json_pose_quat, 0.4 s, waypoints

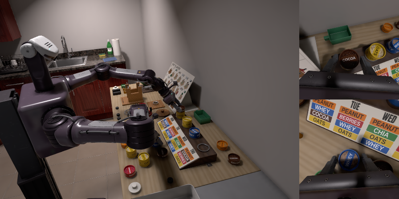R 512 -124 34, 48 13 -87, 26 -97 0, 71. L 753 -25 123, 51 -40 -77, -61 -79 1, 63. Base. Camera 112 -890 735, 40 80 -45, 88 -48 -7
{"right": {"position": [0.512, -0.124, 0.034], "rotation": [0.035, -0.958, -0.125, -0.257], "gripper": 0.071}, "left": {"position": [0.753, -0.025, 0.123], "rotation": [0.113, 0.889, -0.303, 0.323], "gripper": 0.063}, "base": [0.000, 0.000, 0.000]}

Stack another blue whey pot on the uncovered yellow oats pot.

{"right": {"position": [0.511, -0.124, 0.034], "gripper": 0.051}, "left": {"position": [0.753, -0.025, 0.124], "rotation": [0.113, 0.889, -0.303, 0.324], "gripper": 0.071}}
